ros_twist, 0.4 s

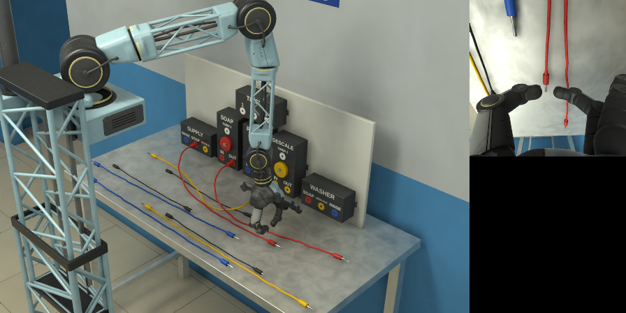R 519 -307 65, 7 -13 -99, 100 4 6, 19, tips 0 -22 158, 30 122 159, 0 20 160, -30 125 157. Camera -898 -1564 1382, 62 62 -48, 71 -71 0

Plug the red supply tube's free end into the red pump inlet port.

twist: {linear: {x: 0.002, y: 0.020, z: -0.098}, angular: {x: 0.00, y: 0.00, z: 0.04}}
gripper: {position: 0.019}
thumb: {thumb_x: 0.000, thumb_y: 0.000, thumb_z: 0.000}
index: {index_x: 0.000, index_y: 0.000, index_z: 0.000}
middle: {middle_x: 0.000, middle_y: 0.000, middle_z: 0.000}
ring: {ring_x: 0.000, ring_y: 0.000, ring_z: 0.000}
